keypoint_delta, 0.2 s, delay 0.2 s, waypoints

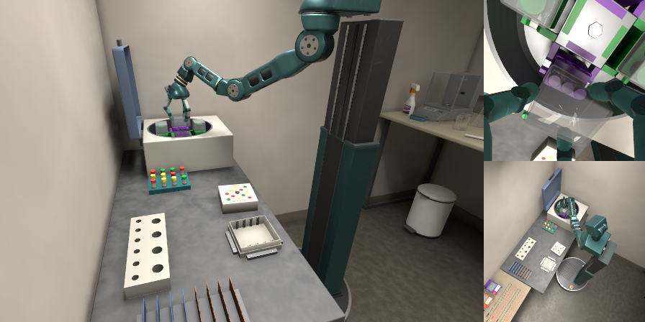R -284 347 1224, 0 100 0, 95 0 31, 63, tips 0 -40 152, 35 20 152, -34 20 152. Base. Camera 610, 1 42 91, 100 -3 0

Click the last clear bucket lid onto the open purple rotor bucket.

R500504500513500505486501496t500516495i479487492m521487492 B500500500
